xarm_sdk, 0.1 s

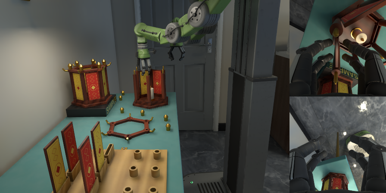R 152 -616 191, 0 0 -100, -90 43 0, 51, tips 18 -33 147, 18 33 147, -18 32 146, -18 -32 146. L 410 -290 168, 0 -1 -100, -37 93 -1, 20, tips 18 18 147, 18 -18 147, -18 -18 147, -18 18 146. Base. Camera 422 1071 455, 0 -95 -31, -100 2 -6
right.set_servo_cartesian([152.0, -615.9, 191.2, -179.8, 0.0, -115.6])
right.set_gripper_position(341)
right.move_thumb(18.3, -33.4, 146.6)
right.move_index(18.4, 33.2, 146.5)
right.move_middle(-18.4, 32.5, 146.4)
right.move_ring(-18.4, -32.4, 146.3)
left.set_servo_cartesian([409.9, -289.9, 168.0, -179.3, -0.1, -158.2])
left.set_gripper_position(137)
left.move_thumb(18.4, 17.9, 146.8)
left.move_index(18.4, -18.4, 146.6)
left.move_middle(-18.4, -18.1, 146.7)
left.move_ring(-18.4, 18.0, 146.4)
base.move(0.0, 0.0, 0.0)

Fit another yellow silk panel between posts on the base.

right.set_servo_cartesian([151.9, -615.9, 191.2, -179.8, 0.0, -115.6])
right.move_thumb(18.3, -33.9, 146.5)
right.move_index(18.4, 33.1, 146.6)
right.move_middle(-18.4, 32.4, 146.3)
right.move_ring(-18.4, -32.8, 146.1)
left.set_servo_cartesian([410.1, -290.3, 205.0, -179.3, -0.1, -158.2])
left.move_thumb(18.4, 18.0, 146.8)
left.move_index(18.4, -18.9, 146.6)
left.move_middle(-18.4, -18.6, 146.5)
left.move_ring(-18.4, 18.1, 146.2)
